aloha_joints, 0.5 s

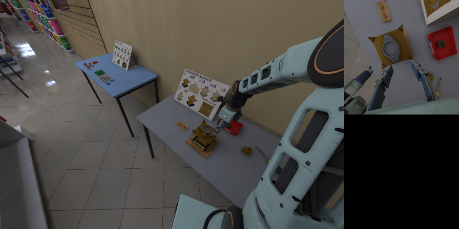R joints 7 24 14 112 -6 41 128, 487 43 195, 5 4 -100, 88 -47 2, 60. Torso joints 412. Base. Camera -4 162 750, 66 23 -72, 34 -94 0
[0.129, 0.426, 0.244, 1.956, -0.102, 0.723, 2.228, 0.43, 0.412, 0.000, 0.000, 0.000]

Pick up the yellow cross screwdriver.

[0.561, 0.363, 0.293, 2.067, 0.097, 0.624, 1.825, 0.43, 0.412, 0.000, 0.000, 0.000]
